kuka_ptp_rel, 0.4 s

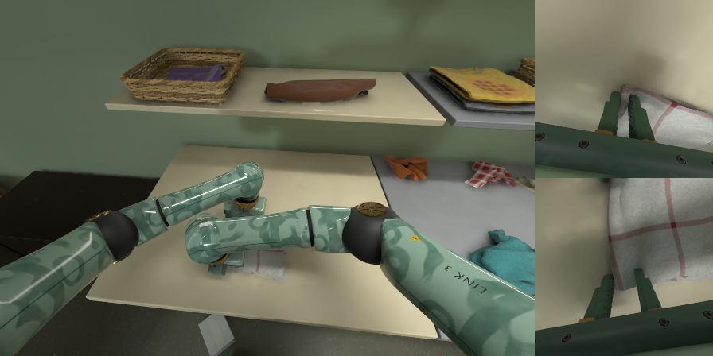R joints 70 -14 -103 75 87 -97 126, 356 136 836, 17 -4 -98, 0 -100 4, 30. L joints 55 18 -67 81 87 -118 -86, 480 117 836, 1 12 -99, 0 -99 -12, 14. Torso joints 368. Base. Head 6 46. Camera 135 9 1406, 69 7 -72, 10 -99 0

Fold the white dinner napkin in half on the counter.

R: PTP_REL {A1 -0.69, A2 5.89, A3 1.27, A4 7.70, A5 -6.21, A6 6.32, A7 -1.24}
R: GRIP(26.9)
L: PTP_REL {A1 -1.04, A2 1.47, A3 1.73, A4 1.35, A5 0.00, A6 2.94, A7 -2.79}
L: GRIP(9.5)
